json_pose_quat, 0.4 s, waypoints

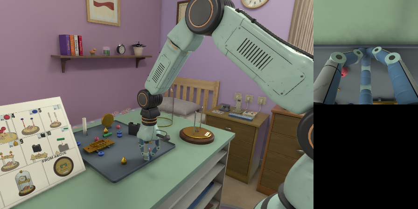R 514 -6 871, 0 0 -100, 45 89 0, 0, tips 0 -5 146, 5 4 146, -6 4 147. Base. Camera 11 486 1298, 66 -70 -27, -72 -69 3
{"arm": {"position": [0.514, -0.006, 0.871], "rotation": [0.001, -0.231, -0.973, -0.002], "gripper": 0.000, "thumb": [0.000, -0.005, 0.146], "index": [0.005, 0.004, 0.146], "middle": [-0.006, 0.004, 0.147]}, "base": [0.000, 0.000, 0.000]}

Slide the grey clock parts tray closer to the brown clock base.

{"arm": {"position": [0.366, -0.014, 0.871], "rotation": [0.072, -0.229, -0.971, 0.022], "gripper": 0.005, "thumb": [0.000, 0.006, 0.140], "index": [-0.011, -0.006, 0.135], "middle": [0.011, -0.006, 0.135]}}
